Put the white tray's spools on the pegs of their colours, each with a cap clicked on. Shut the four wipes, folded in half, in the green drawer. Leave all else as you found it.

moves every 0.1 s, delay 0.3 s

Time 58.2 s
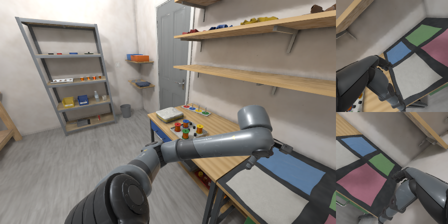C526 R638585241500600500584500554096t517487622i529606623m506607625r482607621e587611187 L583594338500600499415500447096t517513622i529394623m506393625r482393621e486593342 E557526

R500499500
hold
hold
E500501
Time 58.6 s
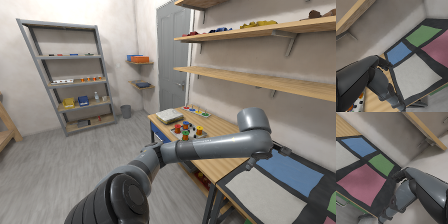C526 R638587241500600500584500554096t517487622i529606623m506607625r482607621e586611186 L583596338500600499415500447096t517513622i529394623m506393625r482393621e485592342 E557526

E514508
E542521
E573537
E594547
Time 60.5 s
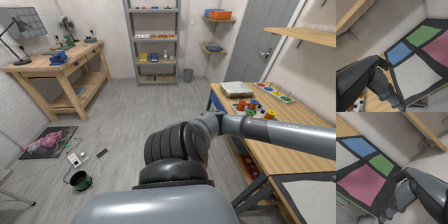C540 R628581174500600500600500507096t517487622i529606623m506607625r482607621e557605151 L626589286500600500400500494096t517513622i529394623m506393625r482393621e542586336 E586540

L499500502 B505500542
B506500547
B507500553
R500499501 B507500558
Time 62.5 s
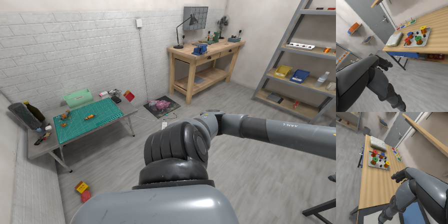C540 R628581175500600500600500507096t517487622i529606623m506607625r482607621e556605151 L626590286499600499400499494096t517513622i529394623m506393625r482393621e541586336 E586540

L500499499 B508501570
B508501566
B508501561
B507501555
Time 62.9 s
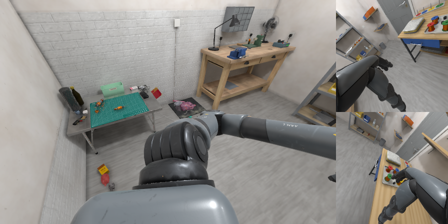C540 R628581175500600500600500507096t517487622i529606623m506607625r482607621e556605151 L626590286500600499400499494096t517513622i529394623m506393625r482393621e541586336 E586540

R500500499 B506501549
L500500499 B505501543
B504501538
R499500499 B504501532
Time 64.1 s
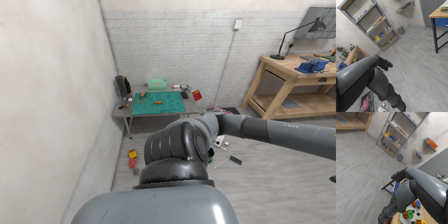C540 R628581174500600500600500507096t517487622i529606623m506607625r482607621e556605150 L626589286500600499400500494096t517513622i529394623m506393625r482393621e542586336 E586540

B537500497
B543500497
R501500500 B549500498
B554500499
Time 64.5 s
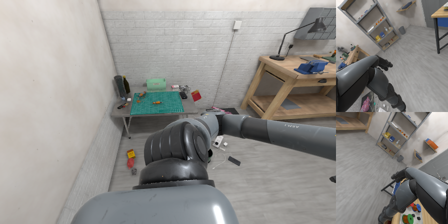C540 R628580174501600500600499507096t517487622i529606623m506607625r482607621e559605151 L626589286500600500400500494096t517513622i529394623m506393625r482393621e544586336 E586540

B560500499
B565500499
B567500500
B569500500
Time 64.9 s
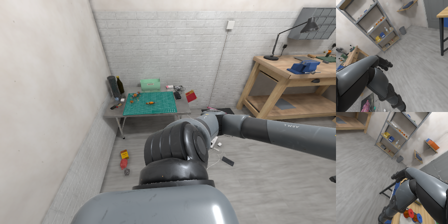C540 R628580174500600500600500507096t517487622i529606623m506607625r482607621e557605151 L626589286500600500400500494096t517513622i529394623m506393625r482393621e542586336 E586540

B570500500
B572500500
B570500500
B569500501
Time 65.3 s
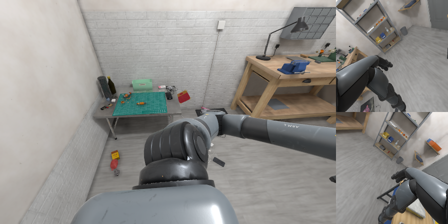C540 R628581174500600500600500507096t517487622i529606623m506607625r482607621e556605151 L626590286499600500400499494096t517513622i529394623m506393625r482393621e541586336 E586540

B567500501
B564500501
L499499500 B560500501
B555500501
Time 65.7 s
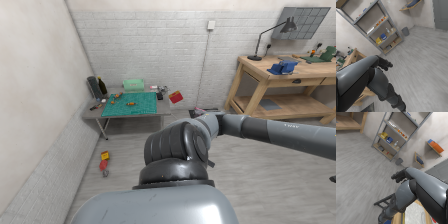C540 R628581174500600500600500507096t517487622i529606623m506607625r482607621e556605151 L626590286499600500400499494096t517513622i529394623m506393625r482393621e541586336 E586540

B548500500
B542500500
B535500500
B527500500
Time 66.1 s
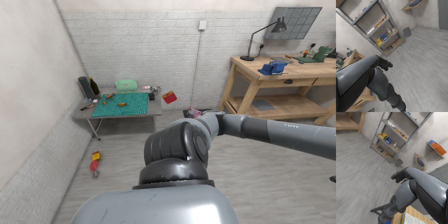C540 R628581174500600500600500507096t517487622i529606623m506607625r482607621e556605151 L626590286499600500400499494096t517513622i529394623m506393625r482393621e541586336 E586540

B519500500
B512500501
B505500500
B502500497
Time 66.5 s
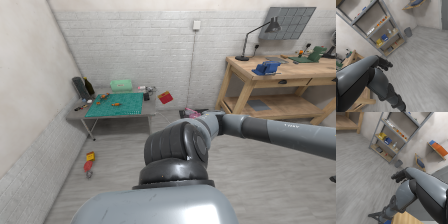C540 R628581174500600500600500507096t517487622i529606623m506607625r482607621e556605150 L626590286499600500400499494096t517513622i529394623m506393625r482393621e541586336 E586540

B502500491
B505500483
B508500475
R502501498 L502501498 B510499468
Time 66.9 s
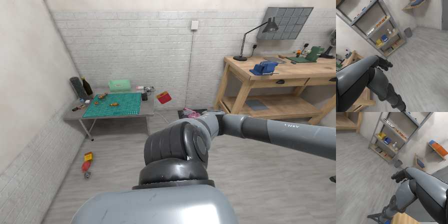C540 R628581174500600500600500507096t517487622i529606623m506607625r482607621e556605150 L626589286500600500400499494096t517513622i529394623m506393625r482393621e542586336 E586540

R501501498 B511499462
B513499456
B516499451
B517499445
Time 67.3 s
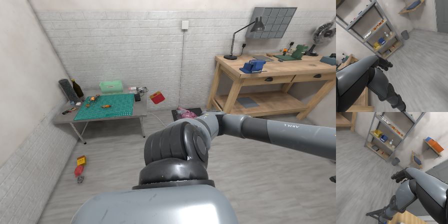C540 R628581174500600500600500507096t517487622i529606623m506607625r482607621e556605150 L626590286500600499400500494096t517513622i529394623m506393625r482393621e542586335 E586540

R501501499 L502500499 B519499440
B520498435
B522498430
B522498427
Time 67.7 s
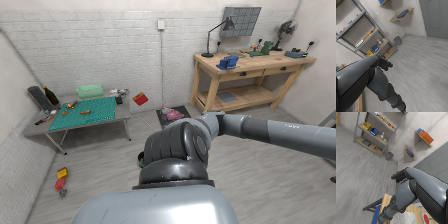C540 R628580174500600500600500507096t517487622i529606623m506607625r482607621e556605149 L626589285500600499400500494096t517513622i529394623m506393625r482393621e546586334 E586540

B524498425
B525498421
R500500499 L500500499 B525498419
B526497416
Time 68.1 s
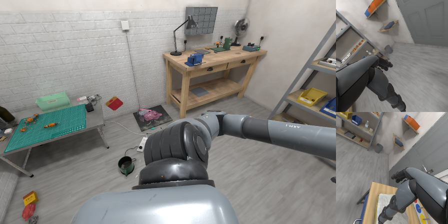C540 R628581174500600500600500507096t517487622i529606623m506607625r482607621e556605150 L626589285500600500400500494096t517513622i529394623m506393625r482393621e542586335 E586540

B526497415
B527497416
B527497418
B526497417
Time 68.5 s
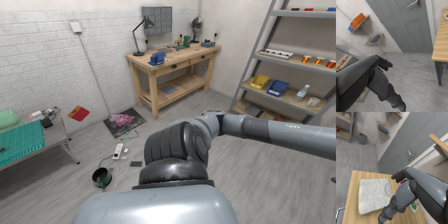C540 R628581174500600500600500507096t517487622i529606623m506607625r482607621e556605150 L626589285499600499400499494096t517513622i529394623m506393625r482393621e542586335 E586540

L500500500 B526497418
B526497418
B525498421
B524498423
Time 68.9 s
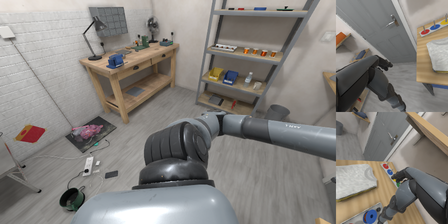C540 R628581174500600500600500507096t517487622i529606623m506607625r482607621e555605148 L626589285499600500400499494096t517513622i529394623m506393625r482393621e547586333 E586540

B524498425
B523498427
B521498432
B519498435
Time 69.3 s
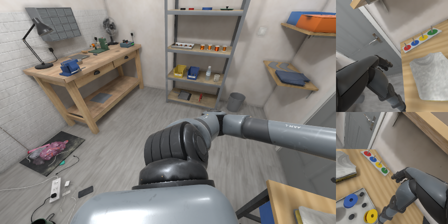C540 R628581174500600500600500507096t517487622i529606623m506607625r482607621e556605150 L626589285499600500400499494096t517513622i529394623m506393625r482393621e542586335 E586540

B518498440
R499499501 L498499501 B517498446
B515498452
B513498458
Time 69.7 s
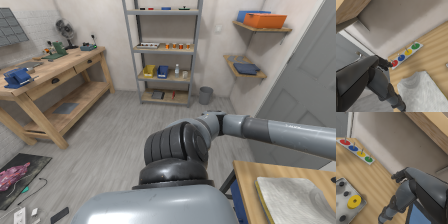C540 R628581174500600500600500507096t517487622i529606623m506607625r482607621e556605150 L626590285499600500400499494096t517513622i529394623m506393625r482393621e542586335 E586540

B511498463
R499499501 B509498469
B507499475
L499500501 B505499481
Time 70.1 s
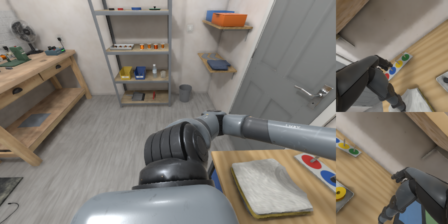C540 R628581174500600500600500507096t517487622i529606623m506607625r482607621e556605150 L626589285499600500400499494096t517513622i529394623m506393625r482393621e542586335 E586540

B504499487
L499500502
R500500501
hold
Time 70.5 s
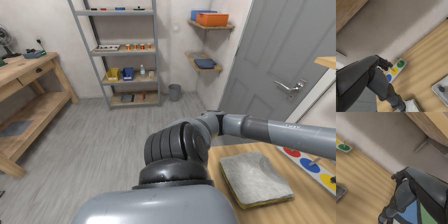C540 R628581174500600500600500507096t517487622i529606623m506607625r482607621e556605150 L626589285499600500400499494096t517513622i529394623m506393625r482393621e543586335 E586540

R499499501 L499499500
hold
hold
hold
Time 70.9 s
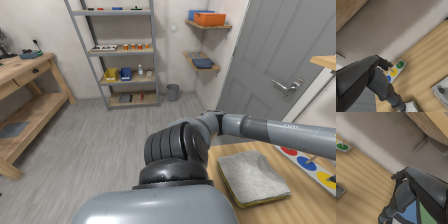C540 R628581174500600500600500507096t517487622i529606623m506607625r482607621e556605150 L626590286500600500400500494096t517513622i529394623m506393625r482393621e542586336 E586540

hold
hold
hold
B500500500 E499500
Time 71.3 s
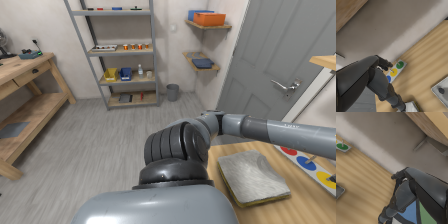C540 R628581175500600500600500507096t517487622i529606623m506607625r482607621e556605151 L626589286500600500400500494096t517513622i529394623m506393625r482393621e542586336 E586540

E486502
E461504
E428508
E396511
E370515
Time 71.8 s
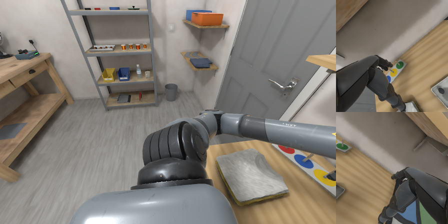C540 R630581178500600500600500510096t517487622i529606623m506607625r482607621e558605152 L624589289500600500400500491096t517513622i529394623m506393625r482393621e539586337 E584540

E353517
E345517
E348517
E361515
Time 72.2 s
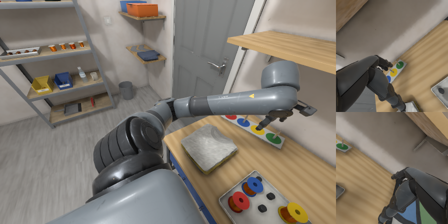C543 R638580240500600500586500551096t517487622i529606623m506607625r482607621e585604186 L586588338500600499414500449096t517513622i529394623m506393625r482393621e488585345 E559543

E384513
E414510
E449506
hold
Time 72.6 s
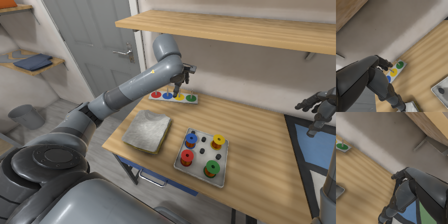C547 R603578322500600500538500592096t517487622i529606623m506607625r482607621e593602248 L503587370500600499461500408096t517513622i529394623m506393625r482393621e421584317 E522547

hold
hold
hold
hold
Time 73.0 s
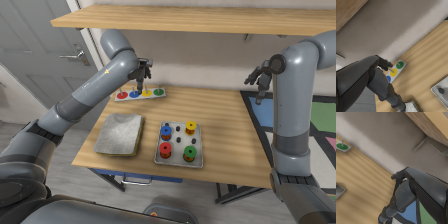C549 R579577345500600500516500599096t517487622i529606623m506607625r482607621e586602269 L470586368500600499483500401096t517513622i529394623m506393625r482393621e403583297 E509549

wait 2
Lr500502500
Lr502520501
Lr504551488
Lr505562459
Lr503545449
Lr501517462
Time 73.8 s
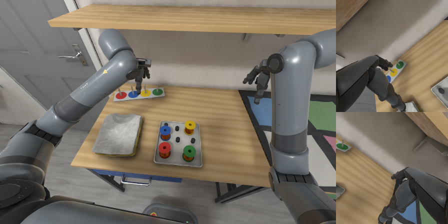C549 R579577345500600500515500599096t517487622i529606623m506607625r482607621e586602270 L470586368500600499484500401096t517513622i529394623m506393625r483405622e402583297 E509549

hold
Lr500500494
L501500499t500499500r500499496
L507504496m500501500
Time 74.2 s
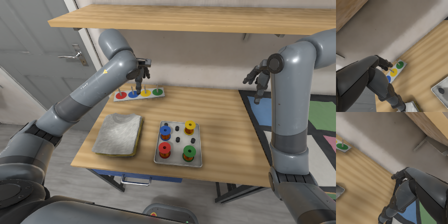C549 R579577345500600500515500599096t517487622i529606623m506607625r482607621e586602270 L470586368500600500484500401096t517513622i529394623m506393625r487460574e402583297 E509549

L515508492500501500500t500498501i500502501m500502500
L524513487r500500499
L530516483500501500500t500497501m500503500
L534518481500502500500t500495501
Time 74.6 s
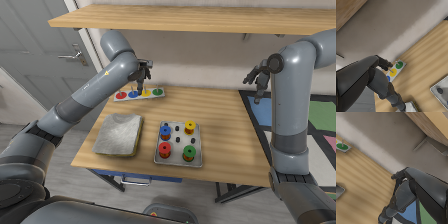C549 R579577345500600500515500599096t517487622i529606623m506607625r482607621e586602270 L472587367500600499484500401096t517512622i529394623m506393625r487459567e403583297 E509549

L534518482500502500500t500497501i500503501m500502500
L534519482500502500500t500496501
L533519481t500493502i500505502m500503501r500500498
L534519481500502500500t500501499i500502500m500501500r500501500
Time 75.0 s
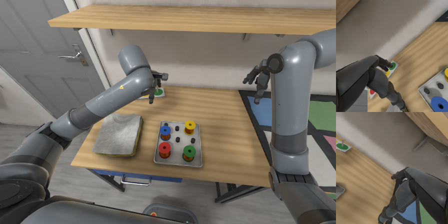C549 R579577345500600500515500599096t517487622i529606623m506607625r482607621e586602270 L485594359500600499481499402096t517509623i529396624m506396625r487460567e407587298 E509549

L534518482t500494501i500504501m500505500r500500499
L533518482500502499500t500501499i500498499m500501500r500500501
L533518481500502499500t500498500m500501500
L533518481t500489501i500501500m500505500r500500499
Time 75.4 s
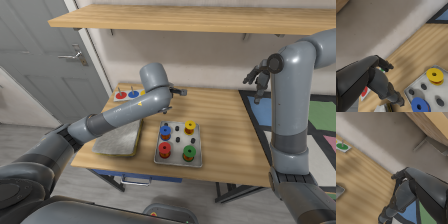C549 R579577345500600500515500599096t517487622i529606623m506607625r482607621e586602270 L499603351499600500479499402087t517504624i528403626m506399625r487460566e415591300 E509549

L533518482501502500500t500499499i500498498m500504499r500500501
L532517483i500497498m500503500
L528515485500501500500i501495498m500501500r500500501e518503503
L521512488500501500500i501495498
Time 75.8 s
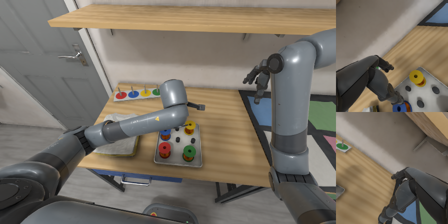C549 R579577345500600500515500599096t517487622i529606623m506607625r482607621e586602270 L513611343500600500477500403077t517498625i528407627m506403625r487460566e424596300 E509549

L515508492i500496498
L508504495500501499500i500496498
Lt500496501i501493498m500502500
Lt500500501m500501500
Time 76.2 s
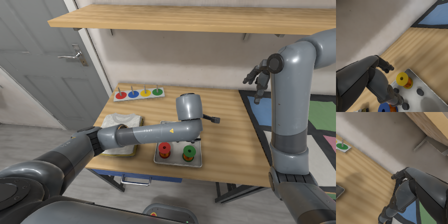C549 R579577345500600500515500599096t517487622i529606623m506607625r482607621e586602270 L524617337499600500475500403079t517502623i528407627m506405625r487460567e432597301 E509549

Li500496498
Lt500502500i500497498m500499500 B501500500
Li500498498 B509500500
B520500500
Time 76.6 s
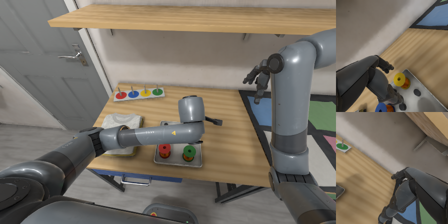C549 R579577345500600500515500599096t517487622i529606623m506607625r482607621e586602270 L526617337500600500474500403079t517501624i528405627m506406625r487460567e434598301 E509549

B527500501
L501503505i500501499 B523500503
Lt500496500i500500501m500502500
L499498496500500500500t500491501i500502501m500504500r500500497
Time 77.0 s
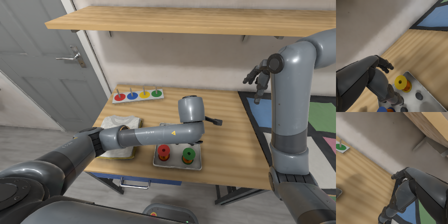C548 R579577345500600501515499599096t517487622i529606623m506607625r482607621e586602270 L526617337500600501474501403081t517502624i528404625m506405625r487460567e433598301 E509549

Lt500501500i500501500m500499500r500500499
Lm500498500r500500501
Lt500505499r500500502
hold
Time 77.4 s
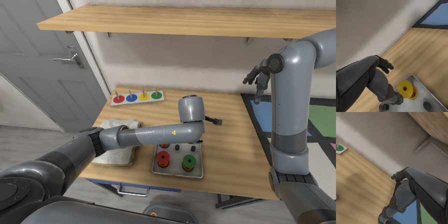C549 R579578345500600500515500599096t517487622i529606623m506607625r482607621e586602269 L526618336500600500474500403074t517497624i528404626m506407625r487460565e434598301 E509549

hold
hold
L500504498m500501500
L500511499t500496500
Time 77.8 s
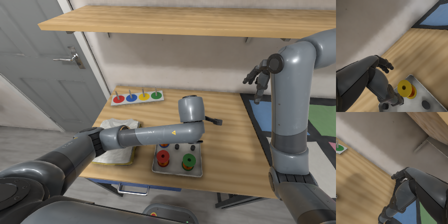C549 R579578345500600500515500599096t517487622i529606623m506607625r482607621e586602269 L526618336500600500474500403080t517501624i528405625m506405625r487460567e433598300 E509549

L500519501t500491501i500503500m500504500r500500498
L501523501t500497500m500503500r500500499
L500525500t500496500i500502500m500503500
L500525499t500501500r500500501
